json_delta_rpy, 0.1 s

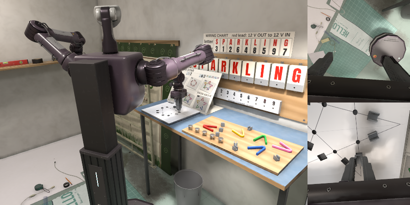R 511 -196 53, 0 0 -100, 86 -51 1, 15. L 327 463 271, 0 0 -100, 0 -100 0, 110. Base. Camera -777 -601 571, 86 40 -33, 40 -91 -5

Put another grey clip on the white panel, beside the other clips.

{"right": {"position": {"x": 0.4, "y": -1.3, "z": -3.9}, "grip": 0.00}}
